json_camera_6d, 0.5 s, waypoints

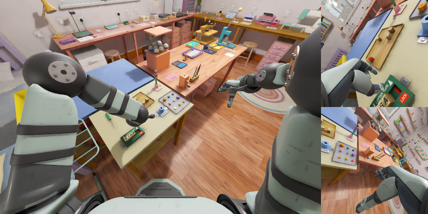R 294 -45 489, 0 64 77, 0 -77 64, 81, tips 13 -10 103, 18 89 104, 3 90 105, -11 90 102. L -153 94 628, -2 65 76, 57 63 -53, 17, tips 13 -19 104, 13 -61 105, 6 -36 62, -9 -34 55. Camera 617, 0 -64 -77
{"right": {"position": [0.294, -0.045, 0.489], "rotation": [-1.000, 0.001, 0.000, -0.001, -0.768, 0.641], "gripper": 0.081, "thumb": [0.013, -0.010, 0.103], "index": [0.018, 0.089, 0.104], "middle": [0.003, 0.090, 0.105], "ring": [-0.011, 0.090, 0.102]}, "left": {"position": [-0.153, 0.094, 0.628], "rotation": [0.824, -0.420, 0.381, 0.567, 0.633, -0.527], "gripper": 0.017, "thumb": [0.013, -0.019, 0.104], "index": [0.013, -0.061, 0.105], "middle": [0.006, -0.036, 0.062], "ring": [-0.009, -0.034, 0.055]}}

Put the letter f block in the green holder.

{"right": {"position": [0.294, -0.045, 0.490], "rotation": [-1.000, 0.000, 0.000, 0.001, -0.767, 0.641], "gripper": 0.081, "thumb": [0.013, -0.010, 0.103], "index": [0.018, 0.089, 0.104], "middle": [0.003, 0.090, 0.105], "ring": [-0.011, 0.090, 0.102]}, "left": {"position": [-0.135, -0.030, 0.731], "rotation": [1.000, 0.028, -0.006, -0.025, 0.768, -0.640], "gripper": 0.018, "thumb": [0.013, -0.018, 0.104], "index": [0.013, -0.060, 0.105], "middle": [0.006, -0.037, 0.062], "ring": [-0.009, -0.034, 0.055]}}
